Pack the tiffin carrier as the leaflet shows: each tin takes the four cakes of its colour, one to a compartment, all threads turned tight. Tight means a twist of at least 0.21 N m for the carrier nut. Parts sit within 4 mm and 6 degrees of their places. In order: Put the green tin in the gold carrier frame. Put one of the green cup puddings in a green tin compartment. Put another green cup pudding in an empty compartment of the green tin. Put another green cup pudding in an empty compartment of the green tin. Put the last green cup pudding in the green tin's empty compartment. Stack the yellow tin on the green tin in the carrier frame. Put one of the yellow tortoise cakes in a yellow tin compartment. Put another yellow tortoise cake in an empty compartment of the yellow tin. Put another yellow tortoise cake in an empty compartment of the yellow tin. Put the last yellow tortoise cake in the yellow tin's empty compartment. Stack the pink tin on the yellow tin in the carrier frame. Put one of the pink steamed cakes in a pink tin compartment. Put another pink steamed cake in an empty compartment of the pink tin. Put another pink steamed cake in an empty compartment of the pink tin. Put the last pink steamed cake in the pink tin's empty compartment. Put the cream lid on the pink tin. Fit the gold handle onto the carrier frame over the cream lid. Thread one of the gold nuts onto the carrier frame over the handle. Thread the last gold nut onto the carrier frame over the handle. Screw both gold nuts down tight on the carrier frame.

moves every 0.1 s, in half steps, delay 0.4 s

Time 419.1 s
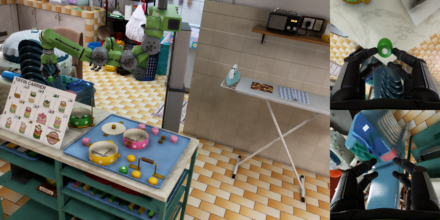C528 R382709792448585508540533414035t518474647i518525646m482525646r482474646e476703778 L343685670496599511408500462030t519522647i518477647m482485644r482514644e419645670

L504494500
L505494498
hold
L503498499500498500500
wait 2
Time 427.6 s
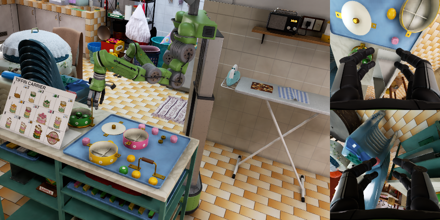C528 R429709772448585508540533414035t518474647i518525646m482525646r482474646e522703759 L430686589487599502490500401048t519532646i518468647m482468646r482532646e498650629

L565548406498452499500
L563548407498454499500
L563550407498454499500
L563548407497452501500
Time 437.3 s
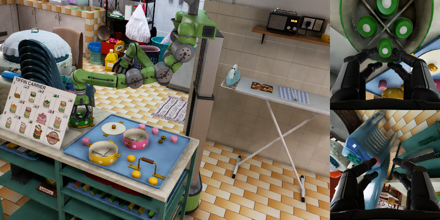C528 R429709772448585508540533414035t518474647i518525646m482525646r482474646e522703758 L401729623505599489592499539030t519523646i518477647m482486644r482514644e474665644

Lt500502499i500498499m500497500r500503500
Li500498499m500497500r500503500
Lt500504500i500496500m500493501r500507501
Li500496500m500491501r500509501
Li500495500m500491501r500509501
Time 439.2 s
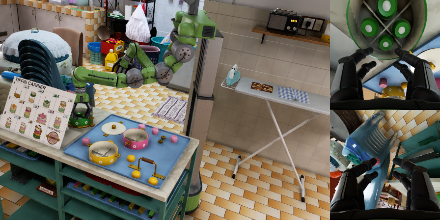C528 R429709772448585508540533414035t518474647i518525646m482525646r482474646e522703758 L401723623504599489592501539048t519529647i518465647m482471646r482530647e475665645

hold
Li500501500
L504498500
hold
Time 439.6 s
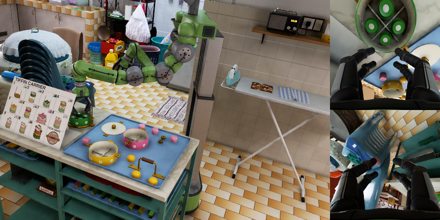C528 R429709772448585508540533414035t518474647i518525646m482525646r482474646e522703758 L401715623504599489592500539044t519529647i518469647m482471646r482530647e474661645

hold
hold
L502486501
L502468501
L502438501
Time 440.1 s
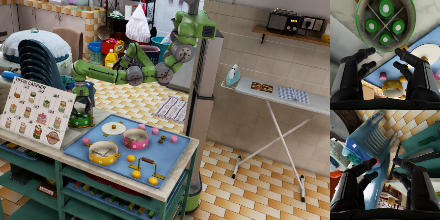C528 R429709772448585508540533414035t518474647i518525646m482525646r482474646e522703758 L401715623505599489592500539043t519529647i518470647m482471646r482530647e474661645

L504412502500502500500
L504390502500514500500
L505388504501530498500
Re497498501 L507416510501558498500e507438505
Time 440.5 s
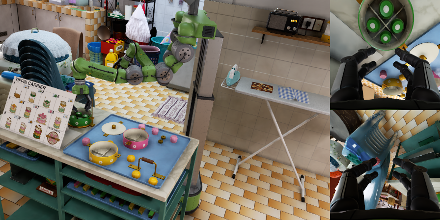C528 R429709772448585508540533414035t518474647i518525646m482525646r482474646e522703758 L401711623505599489592500539043t519529647i518470647m482471646r482530647e474660645

L510456513501582498500
L510484513501596498500
L508494512501596498500
L508498512503596499500
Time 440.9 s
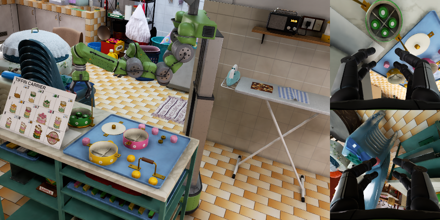C528 R429709772448585508540533414035t518474647i518525646m482525646r482474646e522703758 L401689624502599489597501524043t519529647i518470647m482471646r482530647e473648645

L508500512503596499500
L508500512501598498500
L508498512500598500500
L508498512500596500500
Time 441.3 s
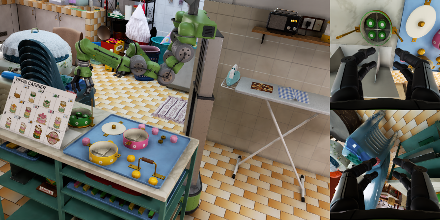C528 R429709772448585508540533414035t518474647i518525646m482525646r482474646e522703758 L402685627495599490590500456043t519529647i518470647m482471646r482530647e478644646

L508498512501596498500e502498496
L508498512501596498500e497498497
L508498512501596498500e495498496
L507498514500598500500e493498497
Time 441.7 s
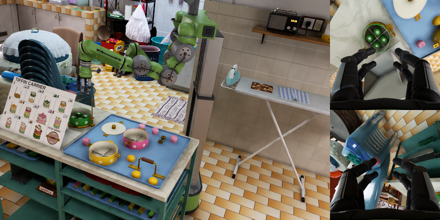C528 R429709772448585508540533414035t518474647i518525646m482525646r482474646e522703758 L403686629491599496538500408043t519529647i518470647m482471646r482530647e482644646

L505500513498598499500e492498499
L507498514498596499500e489494500
L507498514498596499500e489494500
L507500514498598499500e488498501
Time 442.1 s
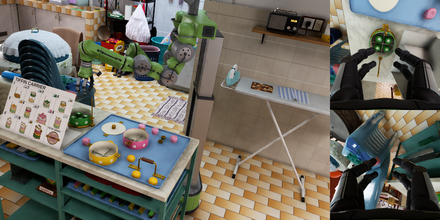C528 R429709772448585508540533414035t518474647i518525646m482525646r482474646e522703758 L405686632492600503469500405043t519529647i518470647m482471646r482530647e483643646

L506498511498598499500e488496503
L508498512500596500500e489494504
L508498512500596500500e491494505
L507498514497598501500e492496508
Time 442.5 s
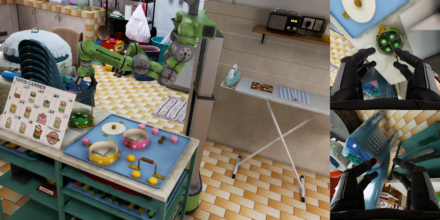C528 R429709772448585508540533414035t518474647i518525646m482525646r482474646e522703758 L405686635496600506414500449043t519529647i518470647m482471646r482530647e482643646

L507498514497598501500e491498509
L507500514499596502500e494500508
L508502512499590502500e496500509
L507506510500576500500e497504507
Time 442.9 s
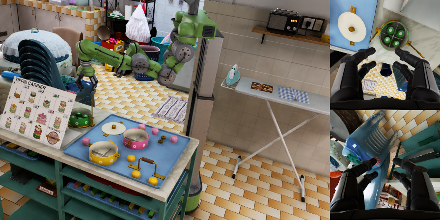C528 R429709772448585508540533414035t518474647i518525646m482525646r482474646e522703758 L406686638501600507402500518043t519529647i518470647m482471646r482530647e480642646

L505510509500560500500
L504514506499542502500
L505516504499526502500
L504510502500514500500
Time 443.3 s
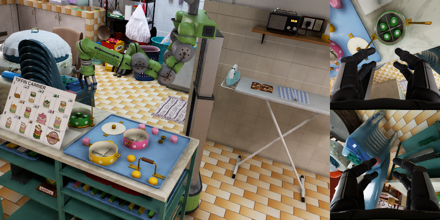C528 R429709772448585508540533414035t518474647i518525646m482525646r482474646e522703758 L408686640504600503435500576043t519529647i518470647m482471646r482530647e480641648

L504506502500508500500
hold
hold
hold
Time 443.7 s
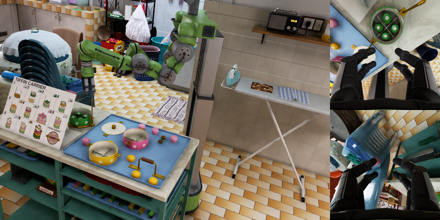C528 R429709772448585508540533414035t518474647i518525646m482525646r482474646e522703758 L408689641504600502459500591043t519529647i518470647m482471646r482530647e480643650

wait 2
L503510499
L502526501
L502546501
L502562501
L503576499
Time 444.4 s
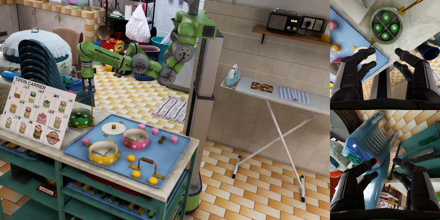C528 R429709772448585508540533414035t518474647i518525646m482525646r482474646e522703758 L408690641505600502461500592043t519529647i518470647m482471646r482530647e480643650

L502580501
L504580502
L503582497
L502574496
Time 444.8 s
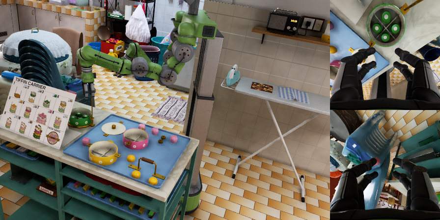C528 R429709772448585508540533414035t518474647i518525646m482525646r482474646e522703758 L408699642505600502461500592043t519529647i518470647m482471646r482530647e481649650

L502564496m500498501
L502552496
L501540498
L501530498
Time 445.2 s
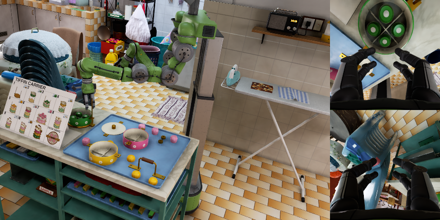C528 R429709772448585508540533414035t518474647i518525646m482525646r482474646e522703758 L408717642505600502461501592043t519529647i518470647m482472646r482530647e481660650

L502522496t500497500i500503500m500503500r500497500
L502514496t500492500i500509500m500510499r500492500
L501506498t500488500i500512500m500513499r500488500
Lt499500500i500500499m500512500r500488500
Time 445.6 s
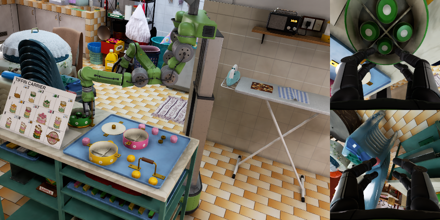C528 R429709772448585508540533414035t518474647i518525646m482525646r482474646e522703758 L408729642505600502461501592043t519529647i518470647m482470647r482530647e482665650

Lt500502499i500500499m500506499r500492499
L500502500m500506499r500493499
L502500501m500503500
L502498501t500499500m500500501r500499500
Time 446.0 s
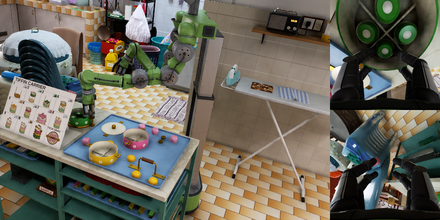C528 R429709772448585508540533414035t518474647i518525646m482525646r482474646e522703758 L408732642505600502461500592036t519525647i518474648m482476647r482526647e482667650

Li500499500m500498500r500503500
Lt500500501m500497500r500504501
Lt500502501i500498501m500496500r500505501
Lt500503500i500497500m500496500r500505500
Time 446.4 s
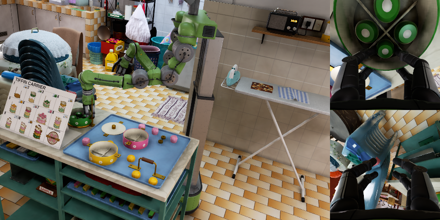C528 R429709772448585508540533414035t518474647i518525646m482525646r482474646e522703758 L409733642505600502461500592038t518527646i518473647m482482647r482519647e482667650

Lt500506500i500494500m500492500r500509500
Lm500489499r500509499
Lt500506500i500493500r500506499
Lt500506500m500496499r500501499
Lt500507500i500493500m500499500
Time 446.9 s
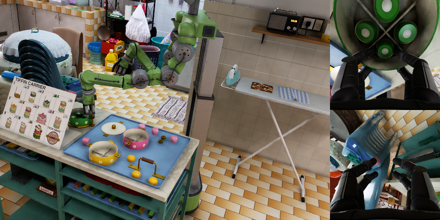C528 R429709772448585508540533414035t518474647i518525646m482525646r482474646e522703758 L408733642505600502461500592040t518527647i518472647m482478647r482524648e482667650

Li500493500m500501500
Lt501506501i500493500r500499500
Lt500501500i500499500
Lt500496500i500504500m500504500r500496500
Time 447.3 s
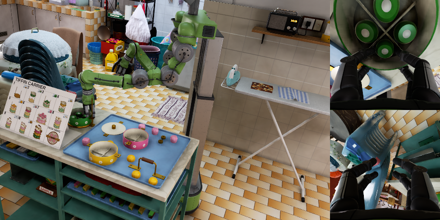C528 R429709772448585508540533414035t518474647i518525646m482525646r482474646e522703758 L408732642505600502461500592043t518529646i518470647m482470646r482531647e482667650

L503498497m500503499r500496499
L503492499t500496500i500504500
L502480501t500497500r500499500
L502460501t500499500i500497501m500496501r500504501
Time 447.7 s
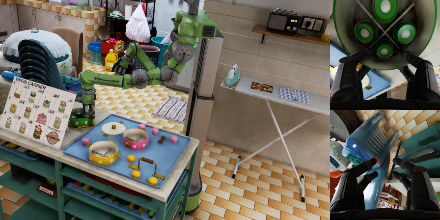C528 R429709772448585508540533414035t518474647i518525646m482525646r482474646e522703758 L408732643505600502461500592051t518535646i518469646m482470647r482530646e482667650

L502444501t500501500r500505501
L502450501t500501500
hold
L503494499
